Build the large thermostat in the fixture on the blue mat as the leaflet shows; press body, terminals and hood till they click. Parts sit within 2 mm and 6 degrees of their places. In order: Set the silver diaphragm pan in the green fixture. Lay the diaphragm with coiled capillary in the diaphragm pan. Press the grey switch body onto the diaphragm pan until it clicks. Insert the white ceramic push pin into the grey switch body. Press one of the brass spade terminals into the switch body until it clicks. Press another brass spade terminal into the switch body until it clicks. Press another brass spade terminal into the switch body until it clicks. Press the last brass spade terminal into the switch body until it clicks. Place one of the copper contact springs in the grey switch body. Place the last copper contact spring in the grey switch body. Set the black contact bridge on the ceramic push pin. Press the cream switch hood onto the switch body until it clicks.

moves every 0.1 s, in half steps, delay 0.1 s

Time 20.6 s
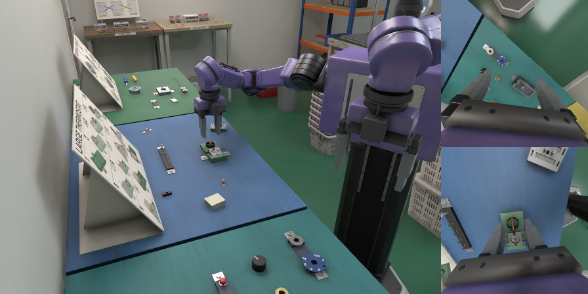C529 R490631503500600499590501544058e532607569 L563585367500600500577500436094e642525397

R527512633502382500500e617518549
R530520639502378500500e624522539
R528522627502390500500e614522527
R523524606502406500500e594520516
R515520572502436500500e566514508
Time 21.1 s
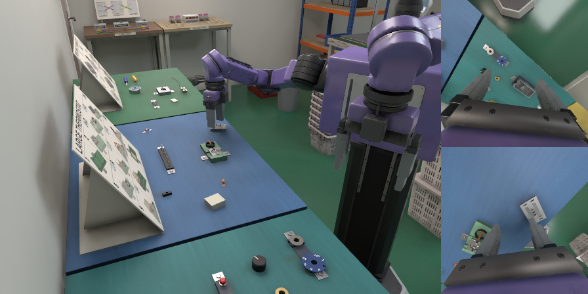C529 R495632526500600499537501593060e553610578 L563585368500600500577500436094e642525397

R509516543502460500500e539508504
hold
R503504508
hold
hold
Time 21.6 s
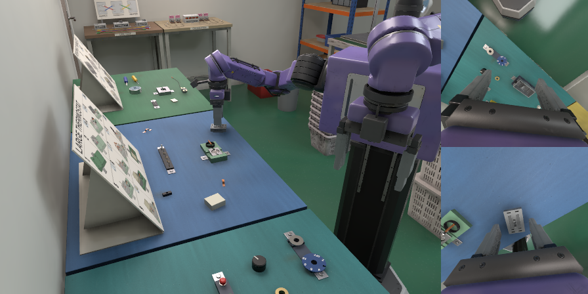C529 R497635536500600500508500600060e561612579 L563585368500600500577500436094e642525397

hold
hold
R500508500
R500516500e506506499
R500530500e512510496
R500538500e515512496
